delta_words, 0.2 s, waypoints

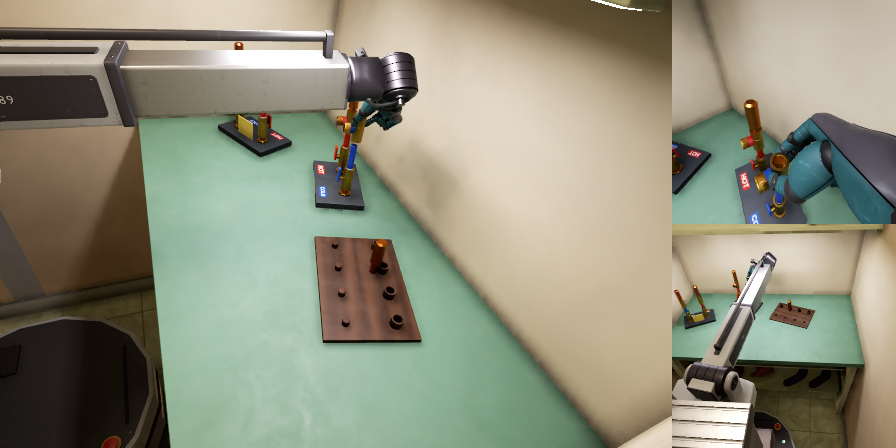R 119 372 836, -45 81 37, 68 5 73, 19, tips 15 28 123, 24 62 123, 6 64 123, -8 29 64, -17 31 57. Base. Camera 605, 10 64 76, 99 -15 0

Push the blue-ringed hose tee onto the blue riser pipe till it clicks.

R left 3 down 6 near 2 tipaway 0 close 15t503519494i498491498m500493497r500500499l500500501 B500500500
